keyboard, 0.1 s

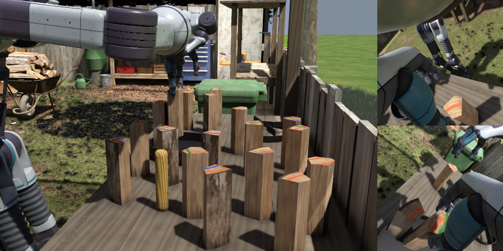R -54 243 1448, 1 100 -1, 10 1 99, 50, tips 22 22 153, 30 90 154, 6 94 155. L -10 227 1789, 1 100 0, 77 0 63, 91, tips 22 -2 153, 30 -113 154, 6 -114 154. Base. Camera 1344, 0 26 97, 100 1 0

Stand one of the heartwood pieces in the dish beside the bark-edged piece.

R> f7 x15
